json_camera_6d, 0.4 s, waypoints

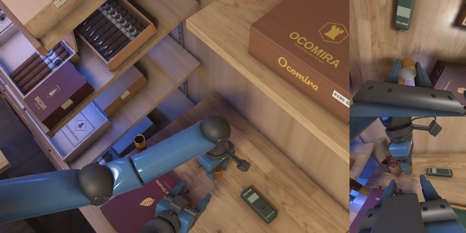R 53 203 1232, 52 -43 74, 84 42 -35, 64. L 119 155 1328, 9 54 84, -75 59 -30, 36. Camera 1269, -7 -55 -83
{"right": {"position": [0.053, 0.203, 1.232], "rotation": [0.160, -0.803, -0.574, 0.840, 0.416, -0.347], "gripper": 0.064}, "left": {"position": [0.119, 0.155, 1.328], "rotation": [0.656, 0.602, -0.454, -0.750, 0.589, -0.303], "gripper": 0.036}}

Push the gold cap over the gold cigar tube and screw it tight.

{"right": {"position": [-0.030, 0.166, 1.265], "rotation": [0.157, -0.804, -0.573, 0.845, 0.410, -0.344], "gripper": 0.064}, "left": {"position": [0.124, 0.041, 1.244], "rotation": [0.904, 0.259, -0.340, -0.380, 0.849, -0.366], "gripper": 0.027}}
